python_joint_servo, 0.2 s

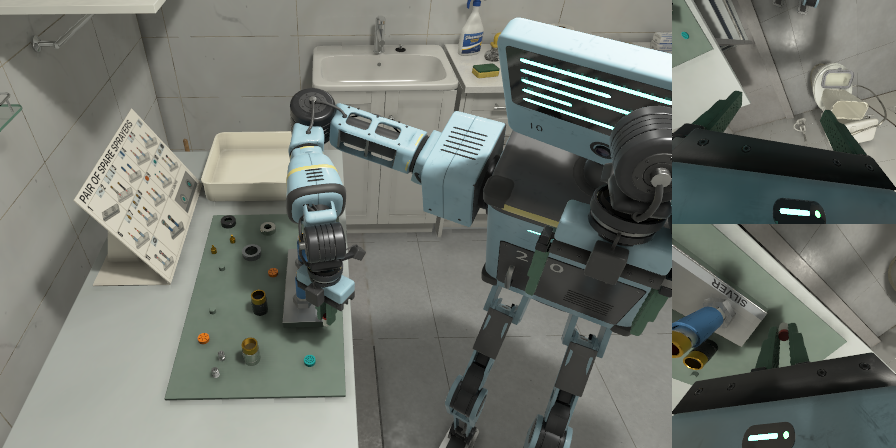R joints 7 103 5 130 90 -71 49, 352 -400 81, 0 0 -100, 10 100 0, 14. L joints 150 10 -75 76 119 -115 76, 431 23 451, 0 0 -100, 0 100 0, 110. Torso joints 398. Base. Camera 931 -19 912, -65 -40 -64, -52 85 0
right.servo_j([0.129, 1.790, 0.094, 2.271, 1.563, -1.237, 0.849])
right.gripper.move(0.014)
left.servo_j([2.617, 0.174, -1.314, 1.320, 2.074, -2.011, 1.334])
left.gripper.move(0.110)
torso.move(0.398)
base.move(0.000, 0.000, 0.000)

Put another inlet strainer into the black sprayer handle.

right.servo_j([0.385, 1.751, -0.098, 2.287, 1.584, -1.314, 0.811])
right.gripper.move(0.011)
left.servo_j([2.613, 0.176, -1.316, 1.323, 2.073, -2.008, 1.334])
torso.move(0.399)
